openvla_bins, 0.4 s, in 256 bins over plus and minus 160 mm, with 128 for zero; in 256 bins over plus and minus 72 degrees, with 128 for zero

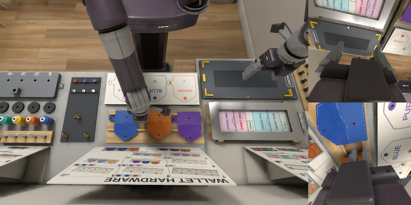R -46 55 658, 0 32 95, 3 -95 32, 19. L 376 -96 563, 0 32 95, -100 -1 1, 94. Base. Camera 682, 0 -32 -95

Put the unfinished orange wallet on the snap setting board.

166 75 132 128 128 128 0 128 128 128 128 128 128 255 128 128 128
